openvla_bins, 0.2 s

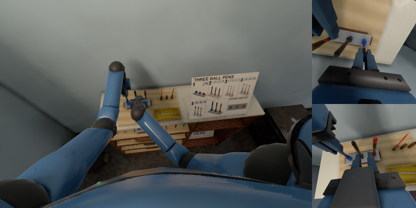R -106 -34 853, -10 -35 93, 99 -10 7, 22. L -200 -65 878, 0 52 85, -99 10 -6, 12. Base. Camera 859, 0 -52 -85

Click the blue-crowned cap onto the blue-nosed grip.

128 128 128 128 128 128 60 128 131 132 128 128 128 0 128 128 128
